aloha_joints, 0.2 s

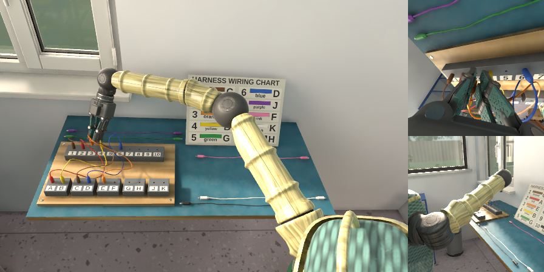R joints 112 27 50 52 -24 -79 -91, 970 -229 93, -8 51 -86, -99 -16 0, 11. Torso joints 465. Base. Camera 204 245 931, 37 -62 -69, -81 -58 10
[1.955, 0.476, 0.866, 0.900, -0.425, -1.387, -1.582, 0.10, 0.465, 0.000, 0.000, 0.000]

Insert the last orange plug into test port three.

[1.953, 0.481, 0.871, 0.908, -0.429, -1.377, -1.604, 0.00, 0.465, 0.000, 0.000, 0.000]
